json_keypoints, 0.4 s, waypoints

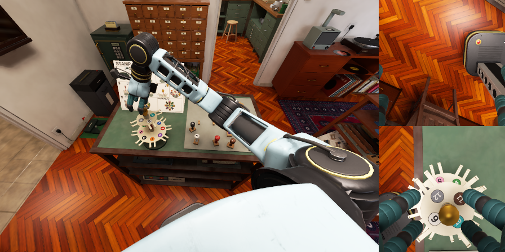R 543 -12 273, 18 32 -93, 87 -49 0, 40, tips 19 -28 131, 19 28 131, -19 28 131, -19 -29 131. L 292 450 398, 0 0 -100, 0 -100 0, 112, tips 19 66 131, 19 -66 131, -19 -66 131, -19 66 131. Base. Head -26 52. Camera 120 -31 623, 55 -27 -79, -44 -90 0
{"right": {"points": [521.5, -49.9, 385.0, 516.9, 2.7, 273.2, 569.2, -26.8, 273.3], "thumb": [18.7, -28.2, 131.2], "index": [18.6, 28.0, 130.8], "middle": [-18.6, 28.4, 130.8], "ring": [-18.6, -28.8, 131.5]}, "left": {"points": [292.9, 450.0, 518.1, 292.2, 384.5, 397.9, 292.5, 516.2, 398.2], "thumb": [18.6, 66.1, 131.0], "index": [18.6, -66.1, 131.0], "middle": [-18.6, -66.1, 131.0], "ring": [-18.6, 66.1, 131.0]}, "base": [0.0, 0.0, 0.000], "head": [-0.451, 0.916]}

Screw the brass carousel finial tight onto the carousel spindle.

{"right": {"points": [539.3, -39.9, 387.6, 504.5, -7.0, 273.5, 564.3, 0.7, 273.4], "thumb": [18.7, -29.0, 130.9], "index": [18.6, 29.2, 131.2], "middle": [-18.6, 28.8, 130.9], "ring": [-18.6, -29.4, 130.8]}, "left": {"points": [292.2, 450.9, 518.0, 292.3, 385.0, 398.0, 292.1, 516.7, 398.0]}, "base": [0.0, 0.1, 0.001]}
